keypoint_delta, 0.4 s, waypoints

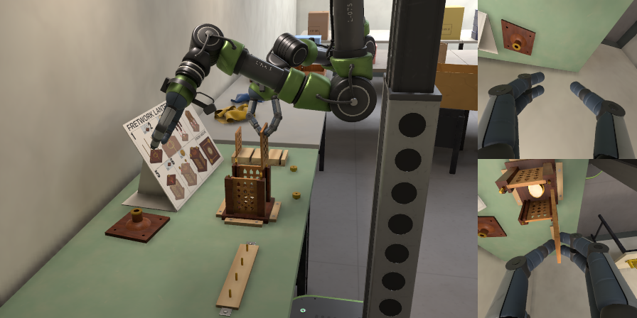R 58 405 1195, -5 89 -45, 97 -6 -22, 1, tips 0 -9 146, 12 9 147, -12 9 147. L -190 337 958, -49 87 -6, -3 -9 -100, 40, tips 0 29 145, 12 -28 146, -12 -28 146. Base. Camera 1441, -1 38 93, 100 3 0

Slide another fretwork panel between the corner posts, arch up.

R499585504504495492496496495t500509496i500492497m500491496 L500500500500499496501500505t500500500i500500500m500500500 B500500500
